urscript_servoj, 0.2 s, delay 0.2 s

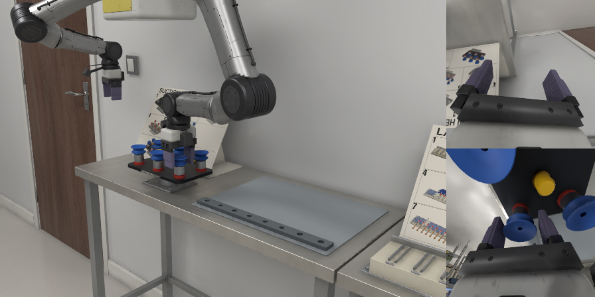R joints 8 33 -97 118 4 -85 -6, 51 -93 104, 0 0 -100, 98 20 0, 61. L joints -66 18 39 130 44 -76 -16, 24 474 231, 0 0 -100, 0 100 0, 94. Torso joints 675. Base. Camera -477 -1253 489, 49 83 -26, 86 -50 1
servoj([0.1341, 0.5755, -1.6961, 2.0606, 0.0647, -1.4776, -0.1021]) # right
rq_move(91) # right
servoj([-1.1497, 0.3179, 0.6804, 2.2622, 0.7655, -1.3322, -0.2716]) # left
rq_move(0) # left
set_torso([0.675])
set_base([0.000, 0.000, 0.0000])

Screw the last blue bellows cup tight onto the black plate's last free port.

servoj([0.2606, 0.5550, -1.8419, 2.0621, 0.1174, -1.4666, -0.4090]) # right
rq_move(197) # right
servoj([-1.1502, 0.3188, 0.6825, 2.2641, 0.7674, -1.3337, -0.2707]) # left
set_base([0.000, 0.000, -0.0002])
